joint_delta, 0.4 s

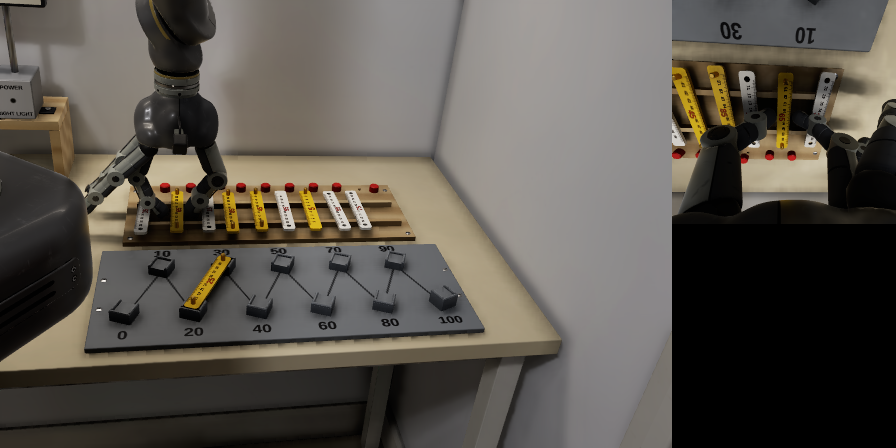R joints -12 47 7 108 -16 30 -112, 544 157 24, -1 2 -100, -62 79 2, 21, tips 0 -23 176, 30 124 158, 0 22 178, -30 119 162. Torso joints 783. Camera -144 -406 520, 79 35 -50, 45 -89 10

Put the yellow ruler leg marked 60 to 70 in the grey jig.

R501501501500500500499480t500504500i500499501m500494499r500506494
